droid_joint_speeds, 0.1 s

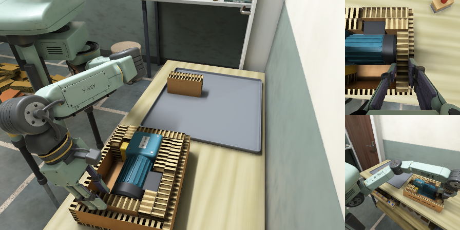R joints 38 114 87 73 89 104 -99, 443 -579 1004, 36 -5 -93, -17 -99 -1, 28. Torso joints 597. Base. Camera 630 -869 1490, -4 77 -63, 100 4 0

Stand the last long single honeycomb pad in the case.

[0.00, 0.01, 0.00, 0.02, 0.01, 0.00, -0.01, 0.68, 0.000, 0.000, 0.000, 0.00]
